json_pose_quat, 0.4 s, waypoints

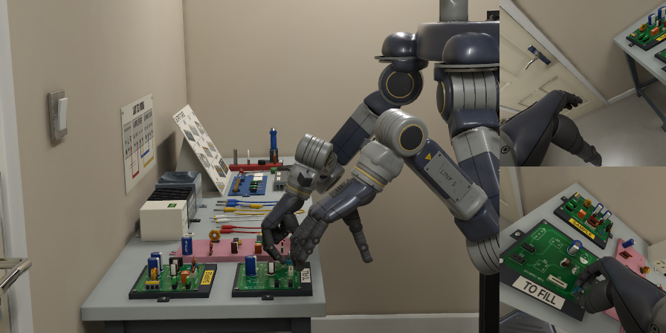R 403 -16 837, -22 8 -97, 95 -20 -23, 9, tips 15 34 124, 24 58 125, 6 59 125, -10 43 56, -22 42 51. L 401 431 955, 0 0 -100, -100 0 0, 96, tips 15 12 123, 21 -106 124, 4 -106 125, -13 -107 122, -28 -104 102. Base. Camera 692 1740 1339, -12 -98 -17, -99 13 -3
{"right": {"position": [0.403, -0.016, 0.837], "rotation": [0.100, -0.773, -0.624, 0.062], "gripper": 0.009, "thumb": [0.015, 0.034, 0.124], "index": [0.024, 0.058, 0.125], "middle": [0.006, 0.059, 0.125], "ring": [-0.010, 0.043, 0.056], "little": [-0.022, 0.042, 0.051]}, "left": {"position": [0.401, 0.431, 0.955], "rotation": [0.001, 0.707, -0.707, -0.001], "gripper": 0.096, "thumb": [0.015, 0.012, 0.123], "index": [0.021, -0.106, 0.124], "middle": [0.004, -0.106, 0.125], "ring": [-0.013, -0.107, 0.122], "little": [-0.028, -0.104, 0.102]}, "base": [0.000, 0.000, 0.000]}

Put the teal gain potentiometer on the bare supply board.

{"right": {"position": [0.403, -0.016, 0.833], "gripper": 0.000, "thumb": [0.016, 0.043, 0.122], "index": [0.023, 0.053, 0.124], "middle": [0.006, 0.055, 0.123]}, "left": {"position": [0.401, 0.430, 0.955], "rotation": [0.000, 0.707, -0.707, -0.001]}}
